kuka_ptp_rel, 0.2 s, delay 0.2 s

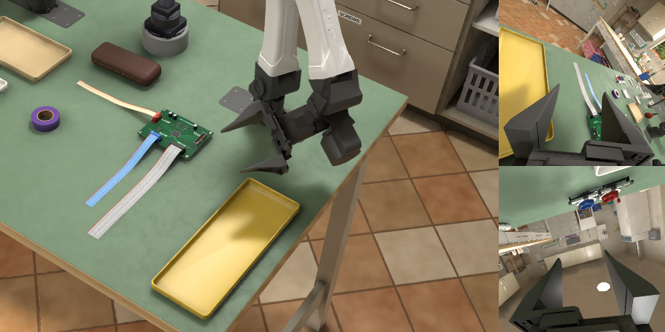R joints -9 -47 159 -4 76 0, 353 -304 134, 95 10 -30, -8 99 8, 75. L joints -62 -4 145 61 20 97, 296 368 131, 77 -56 -31, -38 -79 47, 75. Camera 1180 862 1148, -61 -32 -72, -53 84 8

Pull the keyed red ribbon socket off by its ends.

L: PTP_REL {A1 1.02, A2 0.37, A3 -0.06, A4 0.25, A5 0.23, A6 -3.42}
L: GRIP(69.0)
